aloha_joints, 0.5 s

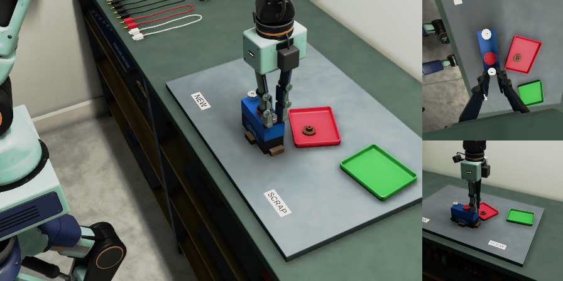R joints 10 27 -10 97 6 56 66, 512 -150 116, 0 0 -100, 100 3 0, 20. Torso joints 283. Base. Camera 78 -808 761, 31 68 -67, 88 -47 -7
[0.176, 0.480, -0.170, 1.685, 0.100, 0.984, 1.161, 0.15, 0.283, 0.000, 0.000, 0.000]

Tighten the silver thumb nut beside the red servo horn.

[0.041, 0.480, -0.340, 1.712, 0.190, 0.980, 2.024, 0.11, 0.282, 0.000, 0.000, 0.000]
